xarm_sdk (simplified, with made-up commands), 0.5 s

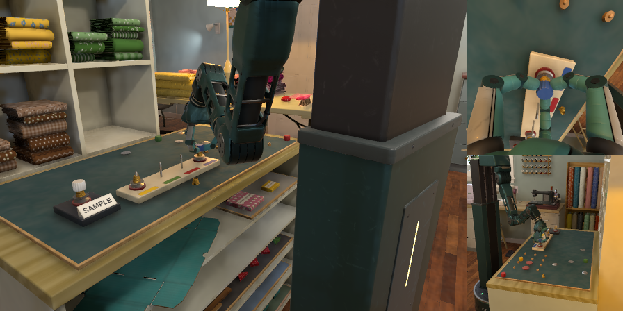R 492 -157 839, 0 1 -100, -100 9 0, 21, tips 0 -18 135, 16 9 136, -17 10 136. Base. Camera -282 418 1145, 69 -65 -32, -68 -73 -1
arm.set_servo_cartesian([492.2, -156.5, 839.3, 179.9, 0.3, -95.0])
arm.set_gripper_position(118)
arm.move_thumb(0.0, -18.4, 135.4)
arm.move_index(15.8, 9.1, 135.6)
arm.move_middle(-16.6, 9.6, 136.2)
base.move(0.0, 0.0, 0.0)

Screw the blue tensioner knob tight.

arm.set_servo_cartesian([492.9, -155.8, 840.3, 179.6, 0.0, -75.8])
arm.set_gripper_position(152)
arm.move_thumb(0.0, -21.6, 134.7)
arm.move_index(18.3, 10.4, 135.7)
arm.move_middle(-18.9, 10.7, 136.4)
